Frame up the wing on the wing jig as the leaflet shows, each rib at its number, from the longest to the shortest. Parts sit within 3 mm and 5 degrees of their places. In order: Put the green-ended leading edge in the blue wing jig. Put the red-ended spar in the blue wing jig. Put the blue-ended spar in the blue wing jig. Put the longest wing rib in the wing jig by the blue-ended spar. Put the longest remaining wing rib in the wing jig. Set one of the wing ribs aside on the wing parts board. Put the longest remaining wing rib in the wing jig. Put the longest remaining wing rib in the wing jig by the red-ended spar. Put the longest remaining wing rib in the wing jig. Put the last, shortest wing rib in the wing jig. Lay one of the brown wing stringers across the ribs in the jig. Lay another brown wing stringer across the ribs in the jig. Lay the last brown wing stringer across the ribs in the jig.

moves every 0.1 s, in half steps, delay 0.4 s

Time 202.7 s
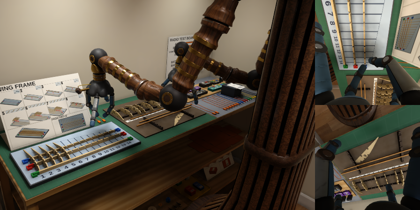C524 R534641611502600509409498540195t500390679i646500657m500609679r354500657e631600583 L436644552500600500400500505016t500517679i646500657m500482679r355500659e519594493

R505500497500498500500
R505500497500498500500
hold
hold
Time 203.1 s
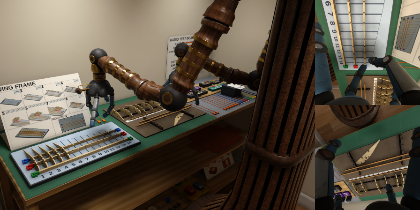C524 R536642610503600509408500538195t500390679i646500657m500609679r354500657e632600582 L436644552500600500400500505016t500517679i646500657m500482679r355500659e519594494

hold
hold
hold
R505500503
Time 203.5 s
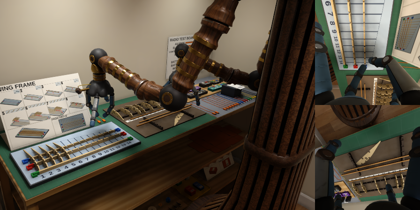C524 R536643609504600509407500537195t500390679i646500657m500609679r354500657e632600582 L436644552500600500400500505016t500517679i646500657m500482679r355500659e519594494

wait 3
R502502500t500505500m500495500
R502506500t500511500m500490500
R502508500t500512500m500489500
R502506502t500510500m500489500
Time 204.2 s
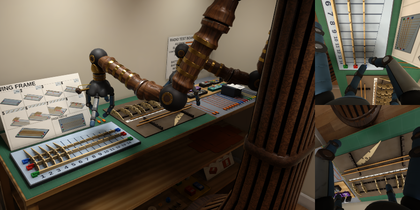C524 R537643609504600509407500537195t500390679i646500657m500609679r354500657e633601582 L436644552500600500400500505016t500517679i646500657m500482679r355500659e519594494

R504506501t500506500m500489500
R504506499t500505500m500489500
R502506500t500505500m500489500
R502508500t500506500m500489500
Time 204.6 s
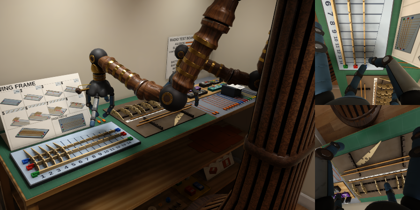C524 R536644610504600509407500537174t500403679i646500657m500597679r354500657e633601582 L436644552500600500400500505016t500517679i646500657m500482679r355500659e519594494

R504512499t500507500m500489500
R504516499t500508500m500489500
R502516500t500508500m500489500
R502516500t500508500m500489500
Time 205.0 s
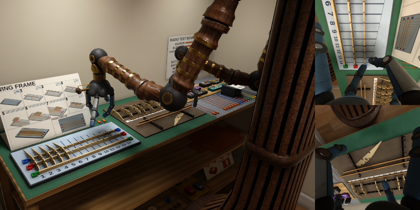C524 R536646610504600509407500537154t500410679i646500657m500584679r354500657e633601582 L436644552500600500400500505016t500517679i646500657m500482679r355500659e519594494

R504518499t500508500m500488500
R504518501t500508500m500488500
R502518502t500508500m500488500
R502516500t500509500m500488500
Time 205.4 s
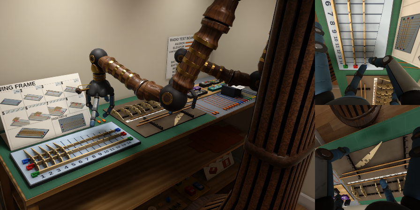C524 R536650609504600509407500537131t500420679i646500657m500571679r354500657e634601582 L436644552500600500400500505016t500517679i646500657m500482679r355500659e519594494

R502514500t500511500m500487500
R502512500t500512500m500487497
R504512499t500512500m500487492
R504512499t500513499m500488488
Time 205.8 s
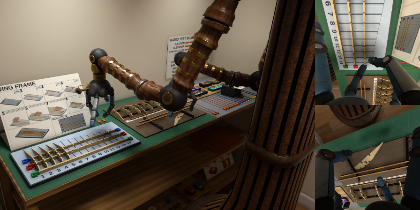C524 R537654610504600509407500537107t500430679i646500657m500557679r354500657e635601582 L436644552500600500400500505016t500517679i646500657m500482679r355500659e519594494

R502510500t500513499m500489487
R502510500t500513494m500489491
R502510500t500512491m500496495
R502510502t500510488m500497498
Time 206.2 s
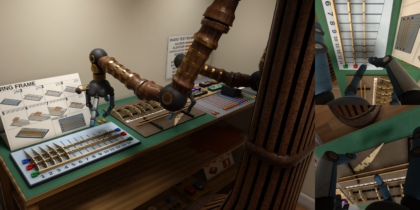C524 R537657609504600509407500537075t500446679i646500657m500540672r354500657e635601581 L436644552500600500400500505016t500517679i646500657m500482679r355500659e519594494

R502508502t500511489m500497499
Rt500509496i499500501m500496499r501500501
R502502500i495500504m500487493r505500504
Rt500496503i501500500m500500501r499500500
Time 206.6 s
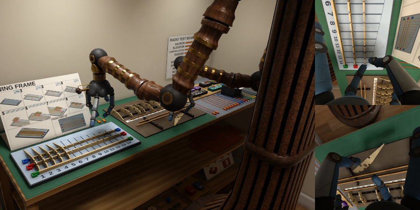C524 R537660610504600509407500537050t500462670i646500657m500531663r354500657e636601581 L436644552500600500400500505016t500517679i646500657m500482679r355500659e519594494

R502502500t500498498i501500499m500502502r499500499
Rt500500497
R504502499t500504497
hold
